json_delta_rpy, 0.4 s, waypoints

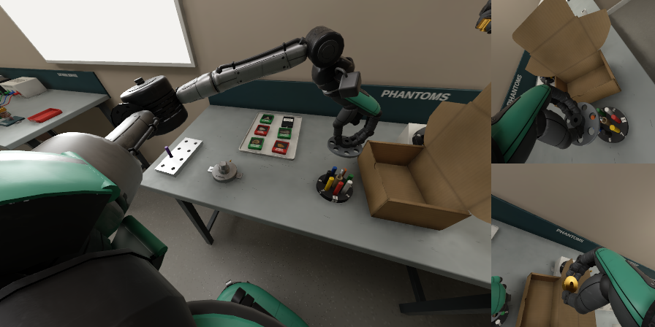R 583 -86 1242, 0 0 -100, 100 -10 0, 22, tips 16 28 124, 24 65 125, 7 65 125, -10 43 55, -22 42 50. L 521 26 1025, 1 0 -100, -50 86 0, 17, tips 16 -30 124, 24 -63 125, 6 -62 125, -10 -43 56, -22 -42 51. Base. Head 33 40. Camera 127 46 1293, 55 42 -72, 54 -84 -7

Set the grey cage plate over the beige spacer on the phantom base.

{"right": {"position": {"x": -0.3, "y": 0.0, "z": 0.4}, "grip": 0.07, "thumb": {"thumb_x": 0.7, "thumb_y": 15.9, "thumb_z": -4.8}, "index": {"index_x": -0.8, "index_y": -8.2, "index_z": -1.9}, "middle": {"middle_x": -0.1, "middle_y": -7.0, "middle_z": -2.5}, "ring": {"ring_x": -0.1, "ring_y": 0.3, "ring_z": -0.2}, "little": {"little_x": 0.7, "little_y": -0.8, "little_z": 0.6}}, "left": {"position": {"x": -9.2, "y": -21.3, "z": -44.8}, "rotation": {"roll": 0.1, "pitch": 0.1, "yaw": -5.0}, "grip": 0.02, "thumb": {"thumb_x": 1.1, "thumb_y": -16.0, "thumb_z": -5.0}, "index": {"index_x": -1.9, "index_y": 10.1, "index_z": -3.1}, "middle": {"middle_x": 0.3, "middle_y": 7.7, "middle_z": -2.8}, "ring": {"ring_x": -0.2, "ring_y": -0.3, "ring_z": -0.3}, "little": {"little_x": 0.4, "little_y": 0.0, "little_z": 0.1}}, "base": {"forward": 0.0, "left": 0.1, "turn_left": 0.0}}
